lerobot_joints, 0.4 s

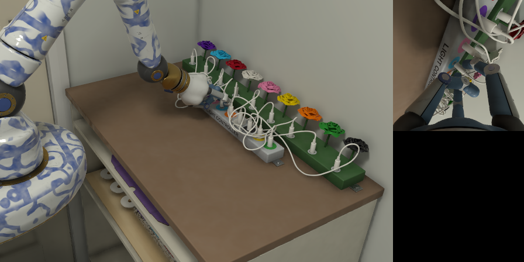R joints -3 38 6 124 16 -36 -10, 631 42 899, 81 -3 -59, 59 -4 81, 27, tips 0 29 102, 16 8 145, -17 8 144. Torso joints 539. Base. Camera -67 -922 1585, 45 70 -55, 85 -52 4
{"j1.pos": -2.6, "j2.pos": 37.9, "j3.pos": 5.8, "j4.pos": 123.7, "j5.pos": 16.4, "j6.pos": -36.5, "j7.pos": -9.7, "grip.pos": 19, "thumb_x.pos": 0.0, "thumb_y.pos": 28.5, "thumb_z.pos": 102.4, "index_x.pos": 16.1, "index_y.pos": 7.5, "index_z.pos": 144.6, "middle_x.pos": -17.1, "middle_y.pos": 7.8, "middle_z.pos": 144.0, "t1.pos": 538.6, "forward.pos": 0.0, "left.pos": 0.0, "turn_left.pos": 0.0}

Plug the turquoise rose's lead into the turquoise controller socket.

{"j1.pos": -2.6, "j2.pos": 37.9, "j3.pos": 5.8, "j4.pos": 123.6, "j5.pos": 16.3, "j6.pos": -36.3, "j7.pos": -9.7, "grip.pos": 19, "thumb_x.pos": 0.0, "thumb_y.pos": 28.6, "thumb_z.pos": 101.9, "index_x.pos": 18.5, "index_y.pos": 9.0, "index_z.pos": 144.4, "middle_x.pos": -16.5, "middle_y.pos": 7.4, "middle_z.pos": 144.1, "t1.pos": 538.6, "forward.pos": 0.0, "left.pos": 0.0, "turn_left.pos": 0.0}
